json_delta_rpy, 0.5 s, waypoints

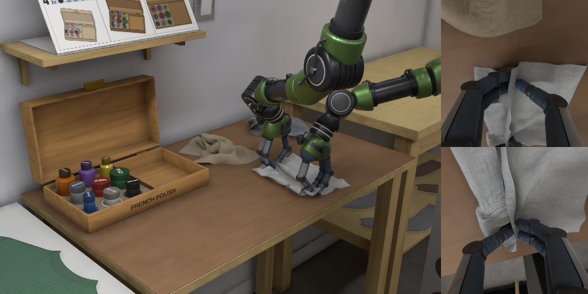R 299 95 835, 0 -2 -100, -15 -99 2, 3, tips 0 -8 142, 12 11 144, -12 11 144. L 478 64 834, 0 3 -100, -15 -99 -3, 5, tips 0 10 142, 12 -12 144, -12 -12 144. Base. Camera -589 1169 1527, 71 -59 -39, -64 -77 1

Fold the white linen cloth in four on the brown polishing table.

{"right": {"position": {"x": 0.3, "y": 0.0, "z": -0.7}, "grip": 0.25, "thumb": {"thumb_x": 0.0, "thumb_y": -17.9, "thumb_z": 4.8}, "index": {"index_x": 0.0, "index_y": 10.3, "index_z": 2.0}, "middle": {"middle_x": 0.0, "middle_y": 12.3, "middle_z": 3.0}}, "left": {"position": {"x": 0.2, "y": 0.3, "z": -0.1}, "grip": 0.26, "thumb": {"thumb_x": 0.0, "thumb_y": 16.7, "thumb_z": 4.4}, "index": {"index_x": 0.0, "index_y": -10.5, "index_z": 3.0}, "middle": {"middle_x": 0.0, "middle_y": -11.6, "middle_z": 3.4}}, "base": {"forward": 0.0, "left": 0.2, "turn_left": 0.0}}
